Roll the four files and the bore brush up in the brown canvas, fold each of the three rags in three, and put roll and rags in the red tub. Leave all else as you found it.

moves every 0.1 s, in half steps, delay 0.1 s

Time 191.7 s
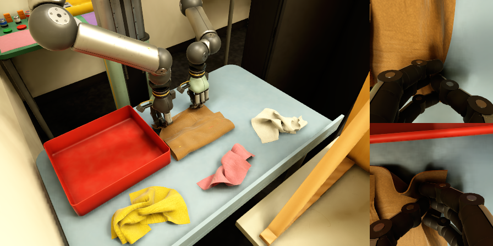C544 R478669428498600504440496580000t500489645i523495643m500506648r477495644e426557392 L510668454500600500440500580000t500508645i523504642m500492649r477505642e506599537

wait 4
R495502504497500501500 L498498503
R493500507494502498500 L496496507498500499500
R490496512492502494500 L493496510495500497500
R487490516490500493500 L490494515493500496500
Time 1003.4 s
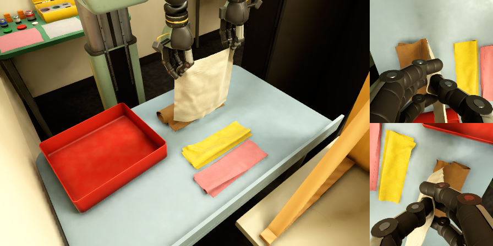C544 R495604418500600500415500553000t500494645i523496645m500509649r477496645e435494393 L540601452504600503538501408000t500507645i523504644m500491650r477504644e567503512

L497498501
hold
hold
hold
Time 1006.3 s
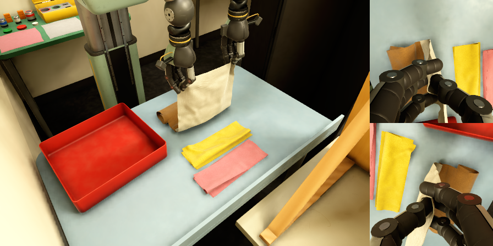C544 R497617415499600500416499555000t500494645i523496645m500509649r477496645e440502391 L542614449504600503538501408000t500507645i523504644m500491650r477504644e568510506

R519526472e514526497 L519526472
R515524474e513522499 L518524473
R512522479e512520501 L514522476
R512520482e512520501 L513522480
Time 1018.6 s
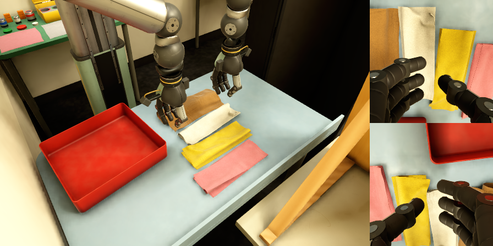C544 R491633395501600501438500579016t500482645i523516647m500516647r477516646e434520378 L535632429501600500559500419016t500518645i523485647m500484647r477484647e558520489

hold
hold
hold
hold
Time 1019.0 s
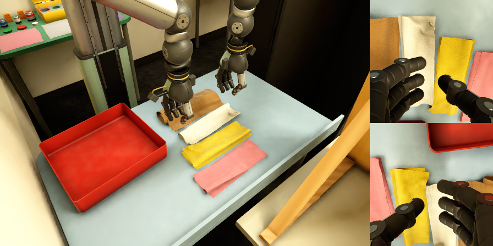C544 R495633398499600500438500578016t500482645i523516647m500516647r477516646e435520379 L539633432499600499559500420016t500518645i523485647m500484647r477484647e559520491

hold
hold
hold
L517498507
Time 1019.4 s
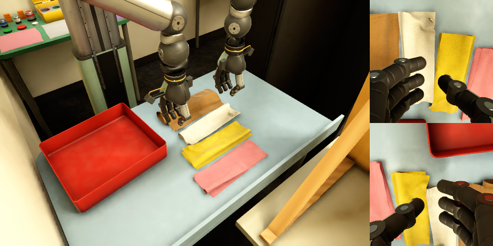C544 R493633396500600500438500578016t500482645i523516647m500516647r477516646e435520379 L538633431500600500559500419016t500518645i523485647m500484647r477484647e559520490

R496498499 L536498507
L563498510
L583498516
L595498520
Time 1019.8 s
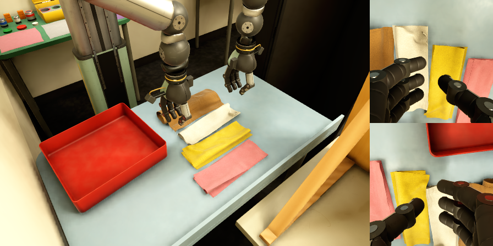C544 R494633397500600500438500578016t500482645i523516647m500516647r477516646e435520379 L546633433500600500559500419016t500518645i523485647m500484647r477484647e560520493

L590500519
L571498516
L548498510
L522496503
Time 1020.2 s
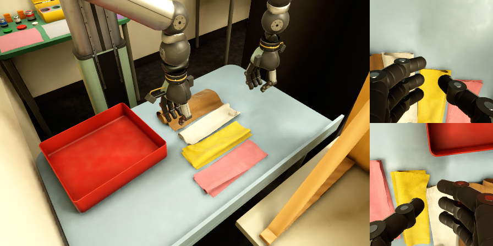C544 R494633397500600500438500578016t500482645i523516647m500516647r477516646e435520379 L567633437499600500559500419016t500518645i523485647m500484647r477484647e561519499

hold
hold
L496498502
hold
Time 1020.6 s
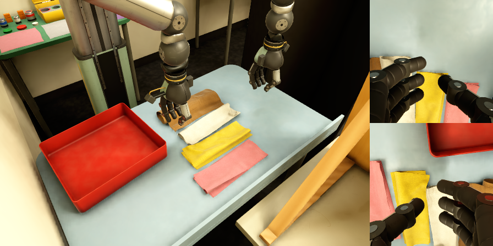C544 R494633397500600500438500578016t500482645i523516647m500516647r477516646e435520379 L569633437500600500559500419016t500518645i523485647m500484647r477484647e561519499

hold
hold
L494498501
hold
hold
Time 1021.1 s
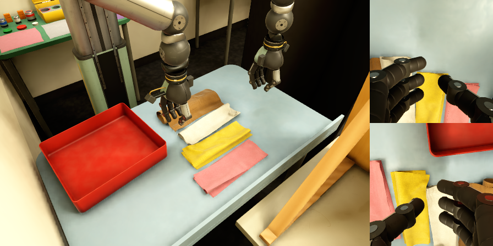C544 R494633397500600500438500578016t500482645i523516647m500516647r477516646e435520379 L569633437500600500559500419016t500518645i523485647m500484647r477484647e561519499

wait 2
R498502503501502498500
R499508509501504496500
R499514516500506493500e493526496
R499518523502510489500e487536491 Le498494489
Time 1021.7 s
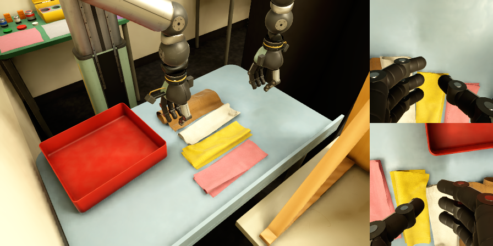C544 R494634398501600501439500579016t500482645i523516647m500516647r477516646e434521378 L569634437500600500559500419016t500518645i523485647m500484647r477484647e561519499

R501522532503514488500e478544490
R507522543506516484500e480552494
R519522558506520480500e484556499
R529518572510522478500e485564504
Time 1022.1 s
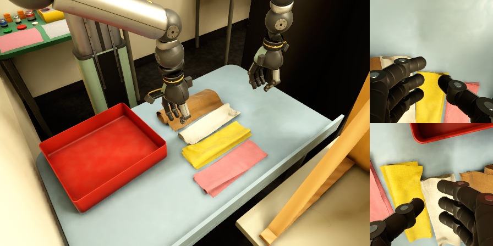C544 R495639404510599503447503585016t500482645i523516647m500516647r477516646e430529376 L569633437500600500559500419016t500518645i523485647m500484647r477484647e561518498

R539512586513526477500e488570511
R549504597517532475500e491572518
R552496602520538473500e491578525
R556484604523544472500e488584533
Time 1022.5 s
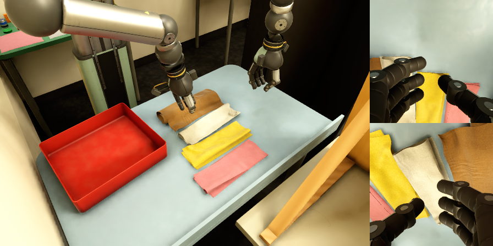C544 R505642423527596508466502594016t500482645i523516647m500516647r477516646e428544379 L569634437500600500559500419016t500518645i523485647m500484647r477484647e561518499

R556474600527548474500e486586539
R553466590531554475500e485584545
R548462575533560479500e480584549
R541458558534564482500e475584556
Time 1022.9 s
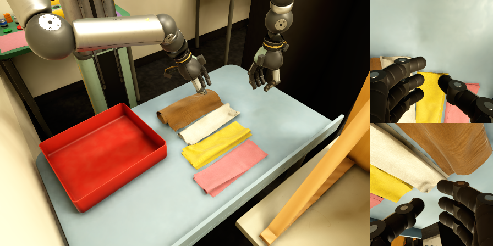C544 R517638442546588512495489599016t500482645i523516647m500516647r477516646e425562387 L569633437500600500559500419016t500518645i523485647m500484647r477484647e561518498

R531458540536568485500e471580558
R522460522538574489500e468576563
R509468504538576494500e466570566
R495478489537578498500e463564567
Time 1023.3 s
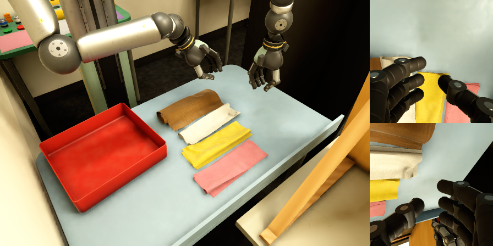C544 R526628453562578506546458578016t500482645i523516647m500516647r477516646e419580400 L569634437500600500559500419016t500518645i523485647m500484647r477484647e561518498

R481490478537580503500e462558571
R467502471535578509500
R454512467533576512500
R443520467531574515500
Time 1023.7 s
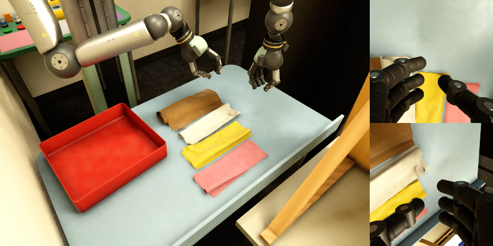C544 R523626448558581492580445526016t500482645i523516647m500516647r477516646e410593416 L569633437500600500559500419016t500518645i523485647m500484647r477484647e561518498

R433526470528570519500
R427532473527566520500
R422534480522562522500
R422534487519556522500
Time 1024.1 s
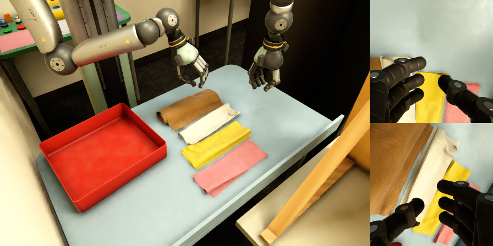C544 R509632441540591485585458468016t500482645i523516647m500516647r477516646e401601432 L569633437500600500559500419016t500518645i523485647m500484647r477484647e561518498

R425530491517548521500
R430526494514542522500e480506549
R439522498511536519500
R448518502509528516500
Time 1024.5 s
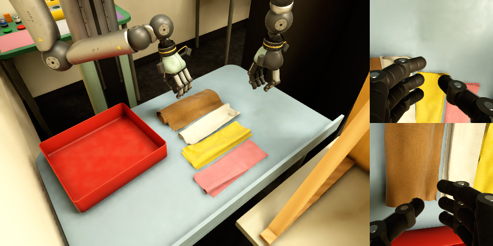C544 R494639438521597487573476436016t500482645i523516647m500516647r477516646e394603442 L569633437500600500559500419016t500518645i523485647m500484647r477484647e561518498

R458514501507520512500
R470508502505514511500
R483504501503508507500
hold
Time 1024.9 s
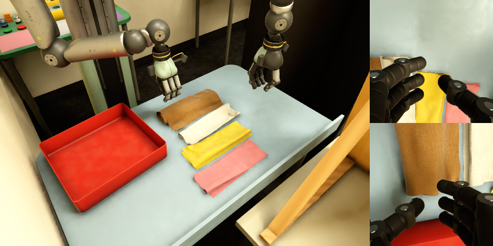C544 R483643439507599491560489421016t500482645i523516647m500516647r477516646e391604447 L569633437500600500559500419016t500518645i523485647m500484647r477484647e561518498

hold
hold
Rt500497500i500503500m500503500r500503500 L493498503t500502500i500497500m500498500r500498500
R499500502t500494500i500507500m500506500r500507500 L487500506t500506500i500494500m500495500r500494500
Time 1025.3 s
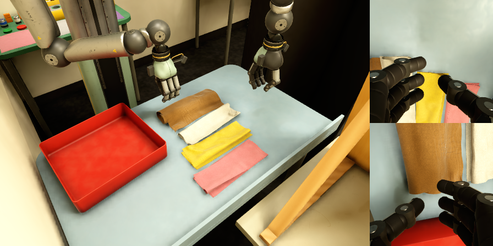C544 R483643439506600492559490420016t500482645i523516647m500516647r477516646e391604448 L569634437500600500559500419016t500518645i523484647m500484647r477484647e561518498

R499502502t500490500i500510500m500509500r500510500 L481502511t500509500i500491500m500492500r500491500
R499502502t500489500i500511500m500511500r500511500 L474504514t500511500i500489500m500489500r500489500
R499504502t500488500i500511500m500512500r500512500 L466506518t500512500i500488500m500488500r500489500
R498504503502500501500t500488500i500512500m500512500r500512500 L460508524t500512500i500488500m500488500r500488500
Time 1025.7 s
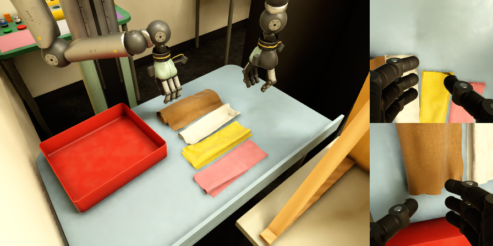C544 R483644439506599492559490420036t500472645i523527647m500526647r477527646e391604447 L564635440500600499559500419034t500527645i523474647m500474647r477474647e562518500

R498506503t500487500i500512500m500512500r500512500 L456508526t500513500i500488500m500488500r500488500
R499506502503500499500t500487500i500512500m500512500r500512500 L453510527t500513500i500489500m500488500r500488500
R499506502t500487500i500512500m500512500r500512500 L451512530t500513500i500488500m500488500r500488500
R501508503502500501500t500487500i500512500m500512500r500512500 L450512532t500513500i500488500m500488500r500488500
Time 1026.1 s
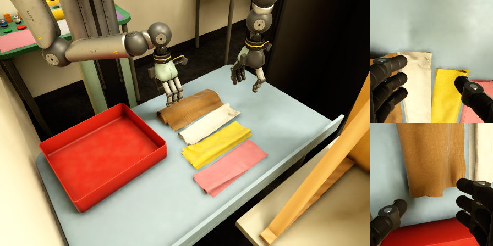C544 R483646439505600493560492420064t500459645i523541647m500541647r477541647e392604448 L555637445500600499559500419063t500540645i523461647m500460647r477460647e562520504

R501508503t500487500i500512500m500512500r500511500 L448512531t500513500i500488500m500489500r500488500
R501508503502500501500t500491500m500508500r500508500 L450512532503500499500t500512500i500488500m500489500r500488500
R499508502502500501500 L452514528t500511500i500490500m500490500r500490500
R499508502502500501500 L456514526t500508499
